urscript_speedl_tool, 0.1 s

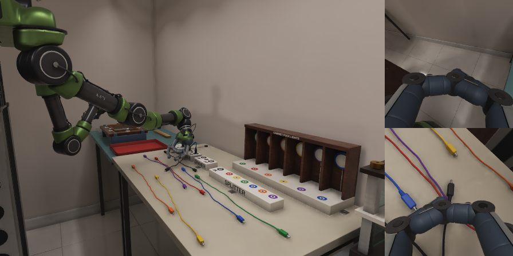R -90 375 1191, -44 68 -59, -90 -36 26, 0, tips 0 -11 146, 12 -22 97, -12 25 146. L -661 244 1587, -77 57 28, 55 39 73, 0, tips 0 11 145, 12 21 98, -12 -25 146. Base. Camera 419, 0 19 98, 100 0 0

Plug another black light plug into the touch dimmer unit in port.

speedl(in_tool([0.000, 0.000, 0.000, 0.00, 0.00, 0.00]), a=5) # right
rq_move(255) # right
set_thumb([0.000, 0.000, 0.000]) # right
set_index([0.000, 0.000, 0.000]) # right
set_middle([0.000, 0.000, 0.000]) # right
speedl(in_tool([0.000, 0.000, 0.000, 0.00, 0.00, 0.00]), a=5) # left
rq_move(255) # left
set_thumb([0.000, 0.000, 0.000]) # left
set_index([0.000, 0.000, 0.000]) # left
set_middle([0.000, 0.000, 0.000]) # left
set_base([0.000, 0.000, 0.00])
